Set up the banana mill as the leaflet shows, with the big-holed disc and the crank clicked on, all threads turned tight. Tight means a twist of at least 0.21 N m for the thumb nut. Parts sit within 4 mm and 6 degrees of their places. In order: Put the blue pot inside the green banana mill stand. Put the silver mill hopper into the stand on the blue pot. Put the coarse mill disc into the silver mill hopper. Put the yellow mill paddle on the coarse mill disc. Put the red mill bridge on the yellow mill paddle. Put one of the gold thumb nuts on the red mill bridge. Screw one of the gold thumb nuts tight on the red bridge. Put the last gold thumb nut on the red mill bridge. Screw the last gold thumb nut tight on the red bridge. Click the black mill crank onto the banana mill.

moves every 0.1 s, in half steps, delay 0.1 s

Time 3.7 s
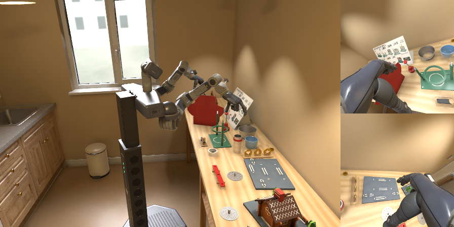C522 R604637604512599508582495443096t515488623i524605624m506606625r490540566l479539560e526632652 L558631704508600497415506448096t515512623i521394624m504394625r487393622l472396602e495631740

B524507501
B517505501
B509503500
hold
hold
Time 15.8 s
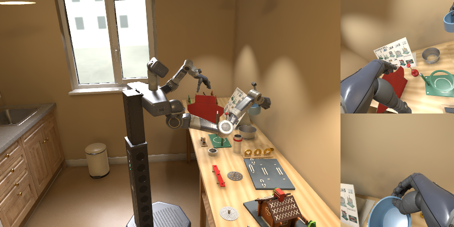C522 R660650659497567574600500504000t514540623i523551625m506553624r490543556l478541551e579655580 L564631710509600498415506448096t515512623i521394624m504394625r487393622l472396602e501630747

B506527492
R495496504 B506533490
B508538488
B509543486
B510548484
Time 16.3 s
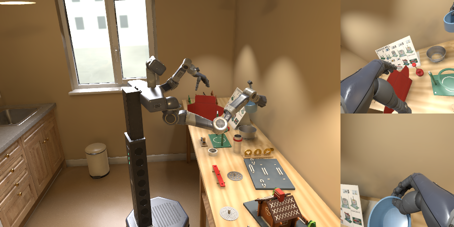C522 R656650671500567574600500500000t514540623i523551625m506553624r490543556l478541551e572655596 L563631726509600497413506452096t515512623i521394624m504394625r487393622l472396602e502631766

B511553483
B512557482
B513560481
B514563480
B514566479
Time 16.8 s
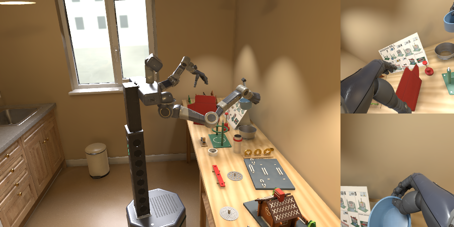C522 R652650687505567574600500493000t514540623i523551625m506553624r490543556l478541551e564655614 L563631749508600497410506457096t515512623i521394624m504394625r487393622l472396602e504631788

B515568478
B515569478
B515570478
B515570478
B516570477
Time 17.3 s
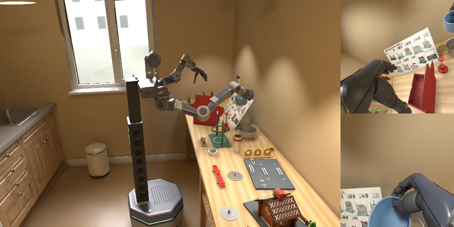C522 R648650711512567573599500484000t514540623i523551625m506553624r490543556l478541551e553655650 L565631781508600496406506466096t515512623i521394624m504394625r487393622l472396602e511631829

B516570478
B515569478
B514567479
B514564479
Rt509538477i495481490m499481489 B513561480
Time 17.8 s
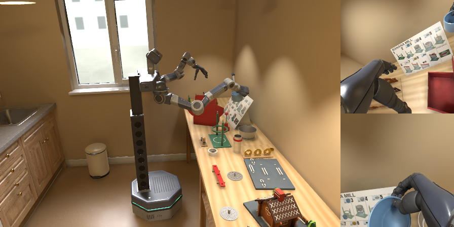C522 R647650734518567572597500476000t514540623i523551625m506553624r490543556l478541551e547655680 L569631810508600495404506474096t515512623i521394624m504394625r487393622l472396602e519631862

B513558481
B512555483
B511550484
B509545486
B508541487
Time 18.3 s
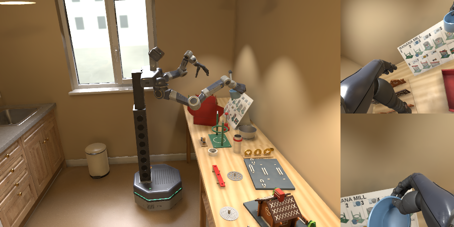C522 R647650751523567571595500470000t515540623i524551625m505553624r490543556l478541551e544655703 L575631832507600495402506480096t515512623i521394624m504394625r487393622l472396602e528631887

B507536489
B506530490
B505523492
B504518494
B503512497
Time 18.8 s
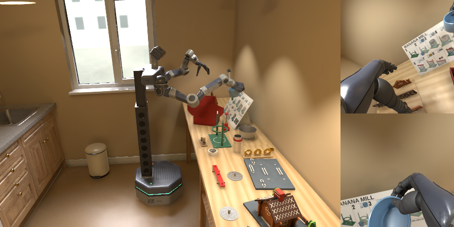C522 R647650759525567570594500467000t515540623i524551625m505553624r490543556l478541551e543655714 L578631843507600494402506483096t515512623i521394624m504394625r487393622l472396602e533631899

hold
hold
hold
hold
hold
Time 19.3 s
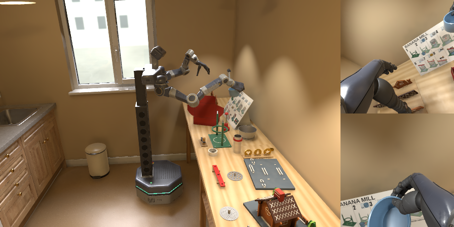C522 R647650760525567570594500466000t515540623i524551625m505553624r490543556l478541551e543655717 L578631843507600495402506484096t515512623i521394624m504394625r487393622l472396602e534630901

hold
hold
hold
Rt509538477i494480489m499481488
hold
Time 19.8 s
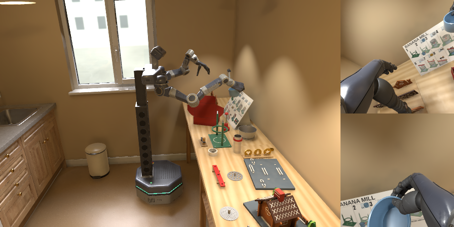C522 R648650760525567570594500466000t515540623i524551625m505553624r490543556l478541551e543655717 L578631844507600495402506484096t515512623i521394624m504394625r487393622l472396602e534631901

hold
R496472502
R496438502
R496414502
R496410502
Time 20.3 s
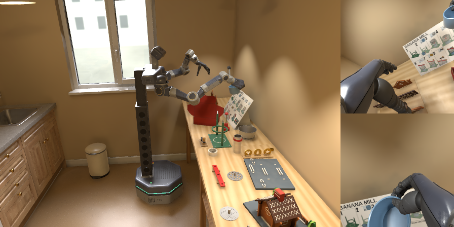C522 R648639760525567570594500466000t515540623i524551625m506553624r490543556l478541551e545648718 L578631844507600495402506484096t515512623i521394624m504394625r487393622l472396602e534631901

R496422502
R494442501
R496468502
R497486500
hold
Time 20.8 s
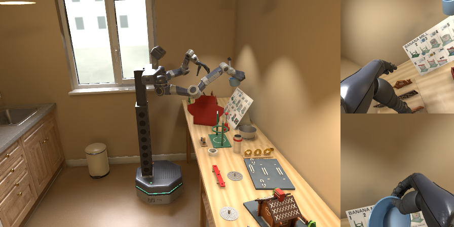C522 R648627760525567570594500466000t515540623i524551625m506553624r490543556l478541551e547639721 L578631844507600495402506484096t515512623i521394624m504394625r487393622l472396602e534631901

hold
hold
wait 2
R494500498
hold
hold
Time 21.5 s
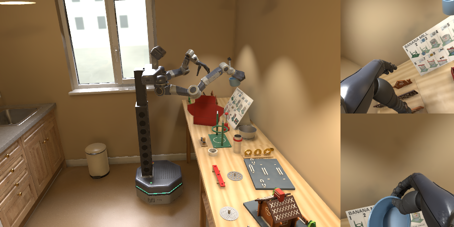C522 R647627760525567570594500466000t515540623i524551625m506553624r490543556l478541551e546639721 L578631844507600495402506484096t515512623i521394624m504394625r487393622l472396602e534630901

R496496502
hold
R488498496
R465504473506506499500e479526461 Le500500500
R442510448511510499500e460550437
R426514433514512498500e450560431
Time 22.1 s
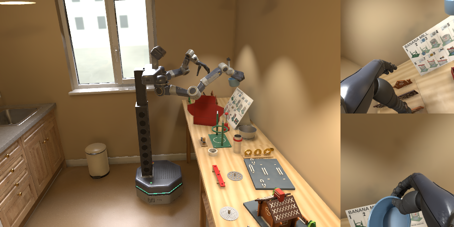C522 R643628756528565571593500463000t515540623i524551625m506553624r490543556l478541551e542645713 L578631844507600494402506484096t515512623i521394624m504394625r487393622l472396602e534630901

R418514427516514499500e442562435
R416514425516514499500
R419514428516514499500
R418516429514514498500
R416516428515514497500e430558466
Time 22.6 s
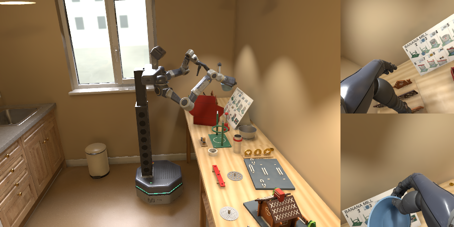C522 R622632737539554574587504451000t515540623i524551625m506553624r490543556l478541551e524662698 L578631844507600495402506484096t515512623i521394624m504394625r487393622l472396602e534630901

R418516427516514499500e429554474
R418514427516514499500e431552482
R417516431514514498500e429554488
R415524437512516497500
R411536455508516496500
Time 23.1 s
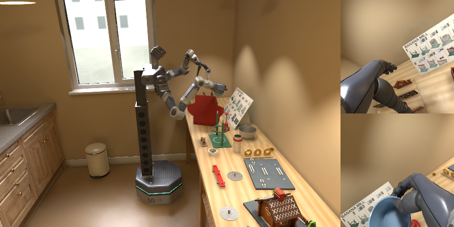C522 R603636719550544575580509441000t515540623i524551625m506553624r490543556l478541551e508674693 L578631844507600495402506484096t515512623i521394624m504394625r487393622l472396602e534630901

R411548472502518494500t510538477
R414560494496520492500
R420566509493522492500e426586567
R433566512494524498500
R448562508496526502500
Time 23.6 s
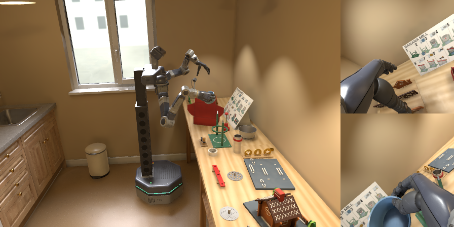C522 R579652712568539562566503425000t515540623i524551625m506553624r490543556l478541551e485700708 L578631844507600495402506484096t515512623i521394624m504394625r487393622l472396602e534630901

R466552502499526504500
R478542496500524507500
R485536493501524508500
R488534493502524507500
R488534493502522507500
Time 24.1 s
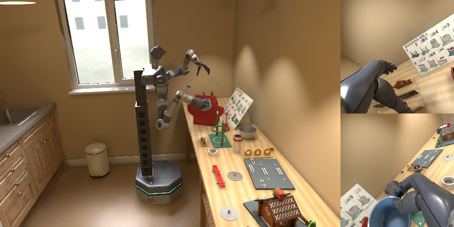C522 R572665711579543544546506411000t515540623i524551625m506553624r490543556l478541551e480710724 L578631844507600495402506484096t515512623i521394624m504394625r487393622l472396602e534630901

R488534493501522508500
R488532493503524510500
R488532493502524507500
R488534493502524507500
R488534493502524507500
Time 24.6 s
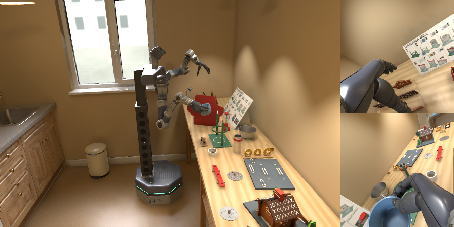C522 R569675708583549526525510404000t515540623i524551625m506553624r490543556l478541551e479714736 L578631844507600495402506484096t515512623i521394624m504394625r487393622l472396602e534630901

R489532491502524507500
R489534491504524508500
R489534491504524508500
R489534491502522507500
R489534491501524508500
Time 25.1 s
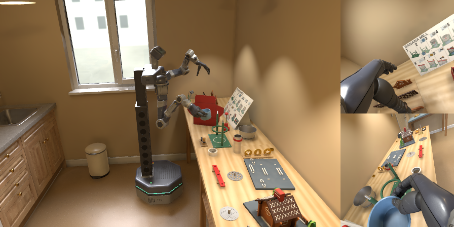C522 R567685705583554508502513401000t515540623i524551625m506553624r490543556l478541551e477715746 L578631844507600495402506484096t515512623i521394624m504394625r487393622l472396602e534630901

R490534493501524508500
R490534493502524507500
R489534491502524507500
R489534491504524508500
R490534493504524508500
